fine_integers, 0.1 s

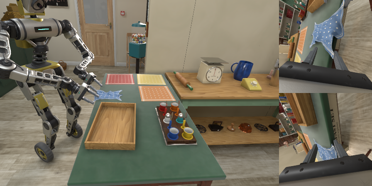R 543 -35 21, 70 43 -57, -49 -30 -82, 54. L 454 108 22, 84 7 -53, -49 -30 -82, 53. Base. Camera 1189 -696 543, -38 80 -46, 89 45 4
54251,-3536,2125,-19562,10955,-5727,5407,45362,10780,2163,-18890,13351,-9757,5296,0,0,0

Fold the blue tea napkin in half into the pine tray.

54152,-3670,2605,-19557,10975,-5703,4708,45199,10717,2597,-18882,13355,-9751,4447,18,-1,0
